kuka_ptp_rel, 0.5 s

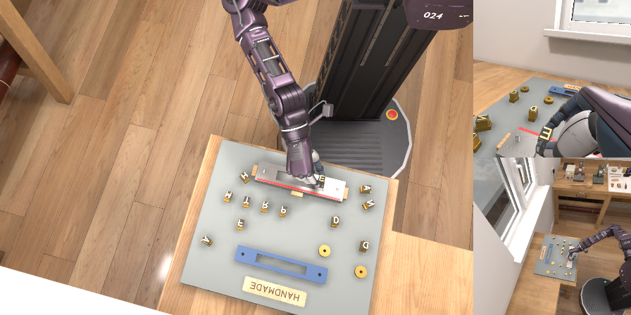R joints -24 54 0 123 39 -30 56, 407 -236 80, 27 56 -78, 96 -25 16, 7, tips 13 24 105, 13 50 106, 6 38 53, -8 35 48, -18 34 43. Torso joints 715. Base. Camera 722 -423 1071, -35 0 -94, -2 100 0

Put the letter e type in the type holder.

PTP_REL {A1 0.79, A2 -1.01, A3 -1.75, A4 -1.95, A5 -0.27, A6 0.87, A7 -0.70}
GRIP(0.0)
SET_thumb({thumb_x 1.3, thumb_y 0.2, thumb_z -0.3})
SET_ring({ring_x 0.1, ring_y 0.9, ring_z -1.2})
SET_little({little_x -0.3, little_y 1.0, little_z -1.0})
